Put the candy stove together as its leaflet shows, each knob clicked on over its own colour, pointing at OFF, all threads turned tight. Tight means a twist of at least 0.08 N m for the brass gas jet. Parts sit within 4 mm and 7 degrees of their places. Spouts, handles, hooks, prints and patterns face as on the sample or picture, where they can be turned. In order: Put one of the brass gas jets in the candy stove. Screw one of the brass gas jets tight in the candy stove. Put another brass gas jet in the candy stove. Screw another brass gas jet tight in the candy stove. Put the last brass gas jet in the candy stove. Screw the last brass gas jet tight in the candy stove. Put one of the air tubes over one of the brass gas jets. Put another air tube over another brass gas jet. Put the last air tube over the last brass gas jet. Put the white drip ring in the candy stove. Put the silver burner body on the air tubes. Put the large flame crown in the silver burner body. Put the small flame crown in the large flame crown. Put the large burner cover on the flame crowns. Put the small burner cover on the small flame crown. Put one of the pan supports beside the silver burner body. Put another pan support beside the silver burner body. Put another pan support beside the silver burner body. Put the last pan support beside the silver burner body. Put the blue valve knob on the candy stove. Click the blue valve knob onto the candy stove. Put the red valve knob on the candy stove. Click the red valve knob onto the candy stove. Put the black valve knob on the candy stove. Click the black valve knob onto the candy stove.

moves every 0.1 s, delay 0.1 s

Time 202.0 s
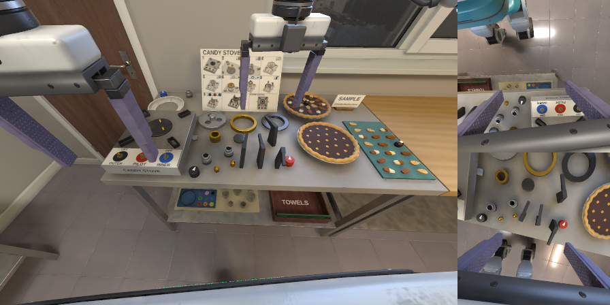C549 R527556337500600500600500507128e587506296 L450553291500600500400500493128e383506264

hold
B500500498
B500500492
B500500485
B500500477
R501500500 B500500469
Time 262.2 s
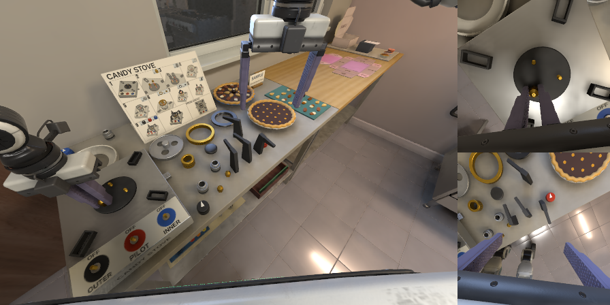C549 R527556337500600500600500507128e587506296 L413606294500600500594500533018e364535236

L500500500500514500500
hold
L500500500500505500500
hold
hold
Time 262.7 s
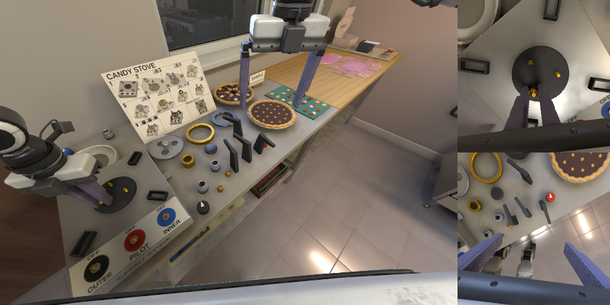C549 R527556337500600500600500507128e587506296 L412606294500600500597500522019e364535236

L500500500500502500511
hold
hold
hold
hold
hold
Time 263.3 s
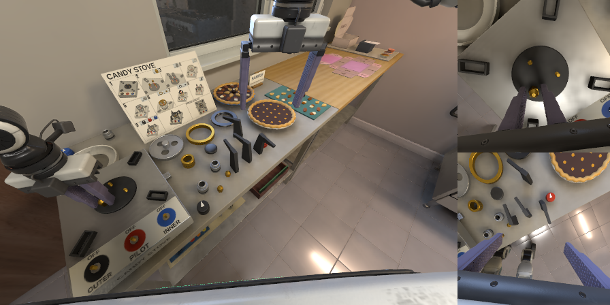C549 R527556337500600500600500507128e587506296 L413606294500600500598500521030e364535236

R506491497500502500500 L500489500
R515483493500504500500 L502478500500498500500
R530487486500505500500 L514475505500487500500
R543496480500506500500 L527479510500474500506e508490529
R551501478500508500500 L538489515500468500500e513488540
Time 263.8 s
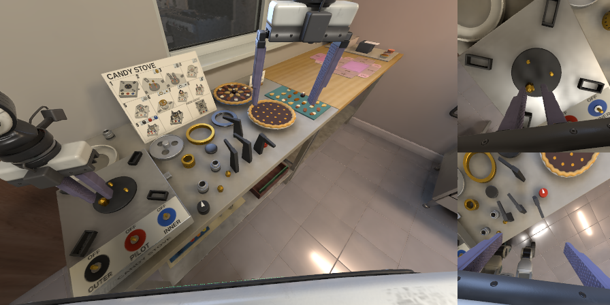C549 R536552333500600500600500501128e593505293 L417597295500600500594500534030e365534239

R551501477499508500500 L545499518500466500500
R550501476499508500500 L547504519500465500500
R550502477499507500500 L547505519500465500500
R551501477499507499500e534512466 L548504518500465499500e530494544
R551501477499508499500 L548504518500465499500e533493541
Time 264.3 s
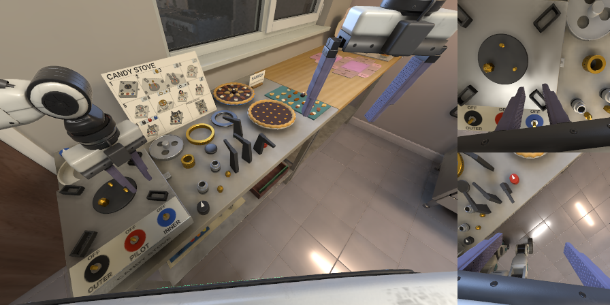C549 R564553320499600500599501486128e617511277 L441597305500600500555501584036e376529263

R549501477499508500500 L547504519500465500500
R546502478499507500500 L547504519501465500500
R533507484500505499500 L547504519501465500500
R519512491500504499500 L547504519501465499500
R508510497 L547505519501466499500e543498525
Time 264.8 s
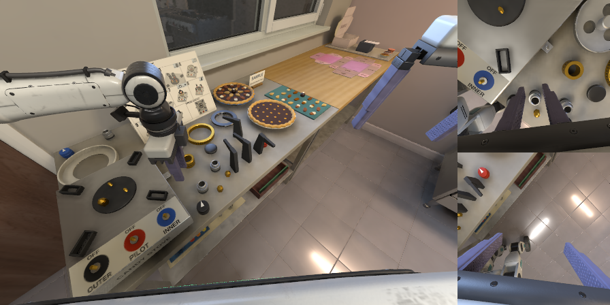C549 R586555309499600501597501474128e631520259 L467599315499600500492500600036e396527284

L547505519500466500500
L547504519500465500500
L546507518501465499500
L540516515501466499500
L531525513501469500500
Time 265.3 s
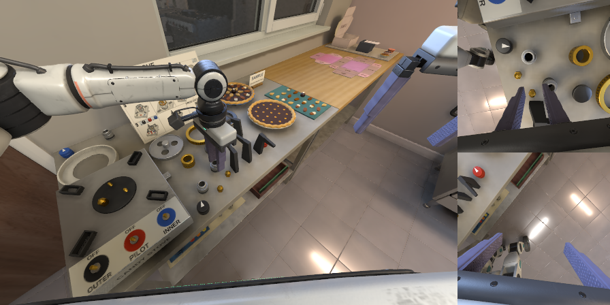C549 R588556309500600500596500473128e632521257 L493603325500600499433500574036e422528296

L518527508501475500500e521510504
L507522503501483499500
L501512501501491499500
hold
hold
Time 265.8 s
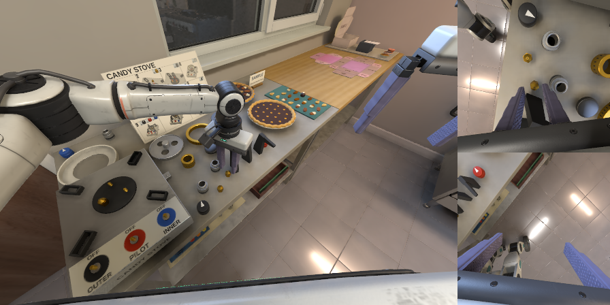C549 R588556309500600500596500473128e632521257 L500613328500600500412500547036e432533298

L499500500
hold
hold
L500507501500501500500
L500514501500502500500
L500518500499502500500
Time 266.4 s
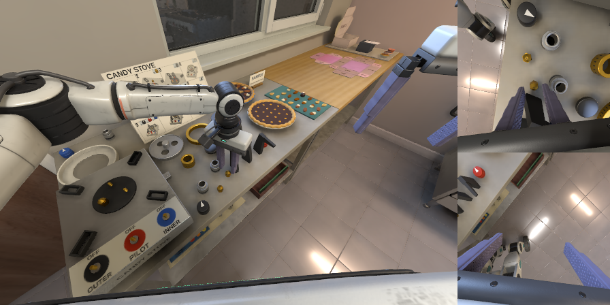C549 R588556309500600500596500473128e632521257 L500614328500600500412500547036e432534298

L500518500
L500515501
L500511500
L500506500
hold
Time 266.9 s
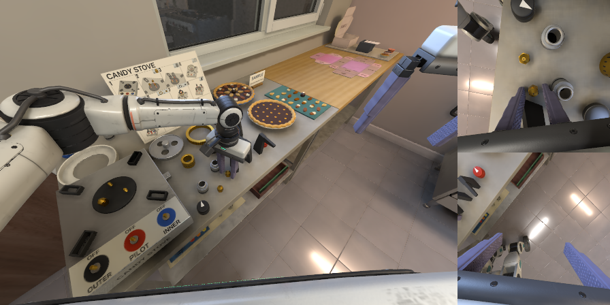C549 R588556309500600500596500473128e632521257 L500623328500600499413500549036e433539298

hold
L500500500500500500464
hold
hold
hold
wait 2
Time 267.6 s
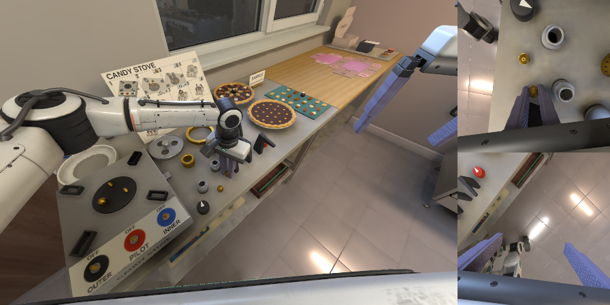C549 R588556309500600500596500473128e632521257 L500623328500600499413500549018e433539298

hold
hold
L500488500500496500500
L497475499500489500500
L487464497500478500500e485477498
L475462494500468500500e474473495
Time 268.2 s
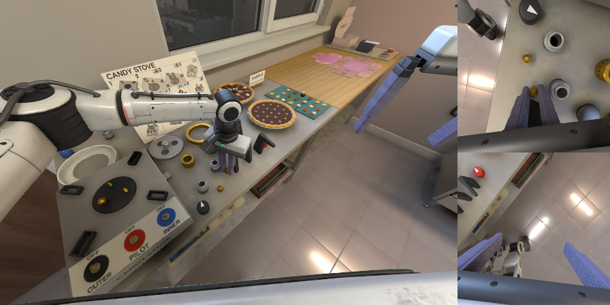C549 R588556309500600500596500473128e632521257 L499616328500600500408500538018e431536298

L462471491500463500500
L452483489500462500500
L448489488499461500500
L448491488499461500500
L448493488499461500500e456492475
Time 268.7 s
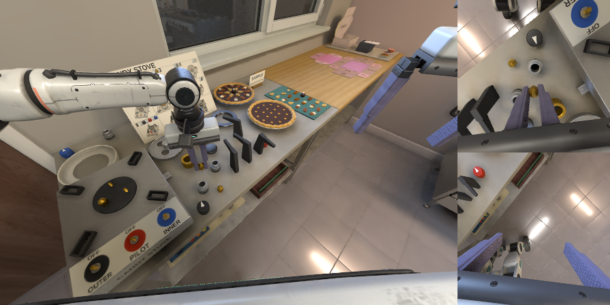C549 R588557309500600500596500473128e632521257 L475604323501600501405501469018e410527292

L447493488499462501500
L447492488499462501500
L448492488500462500500
L448493487500461500500
L448492488500461500500e468497461
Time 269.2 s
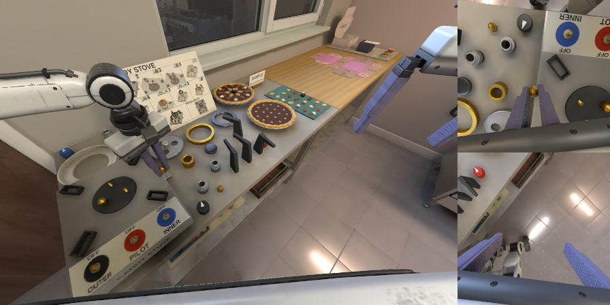C549 R588556309500600500596500473128e632521257 L446600316501600501450501413018e386525275

L447492488499462501500
L448492488499462501500
L449493488500463500500
L452494489500465500500
L465501492500472500500
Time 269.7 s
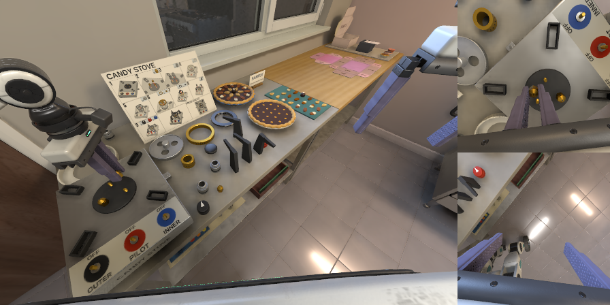C549 R588556309500600500596500473128e632521257 L418596309501600501520501402018e370526253

L480509496500481501500
L491508499500490501500
hold
L500500500
hold
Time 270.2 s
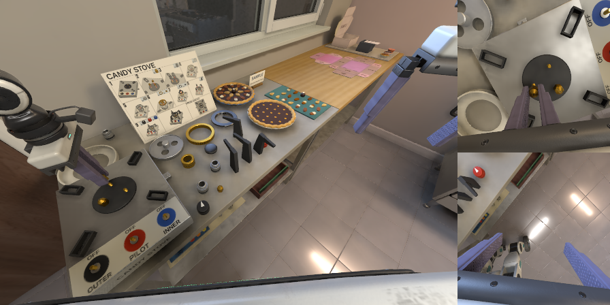C549 R588556309500600500596500473128e632521257 L410598308500600501544501410018e367529245

L500501500
L500506501499500500500
L500512501
L500514500
L500512500
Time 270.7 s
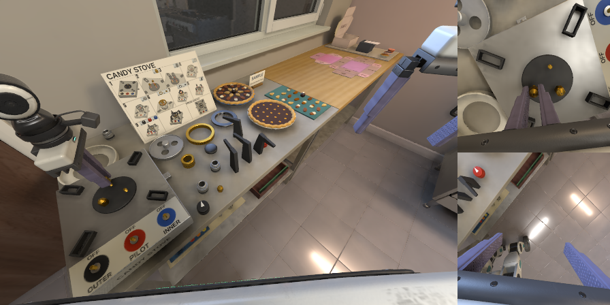C549 R588556309500600500596500473128e632521257 L410601308500600500544500410018e367529246

L500511500
L500509500
hold
hold
hold
L500503500500519500500e501497501
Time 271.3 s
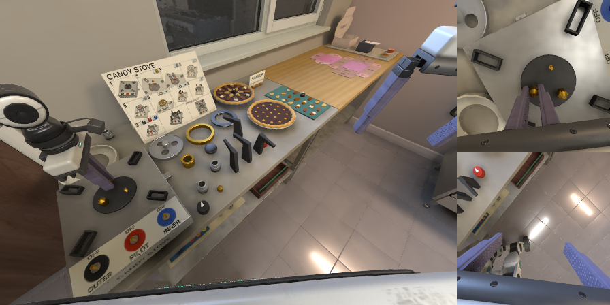C549 R588556309500600500596500473128e632521257 L410605308500600500544500410018e367531246

L500503500500538500500
L500503500500549500500
L500503500500554500500
L500503500500555500500
L500503500500555500500e500499500
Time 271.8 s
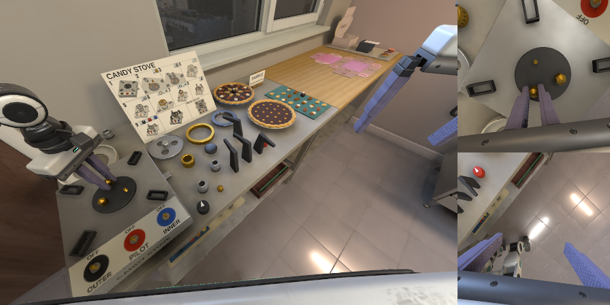C549 R588556309500600500596500473128e632521257 L410605308500600500478500402018e367530246

L500503500500556500500
L500503500500556500500
L500503500500556500500
L500503500500556500500e500499500
L500503500501556500500
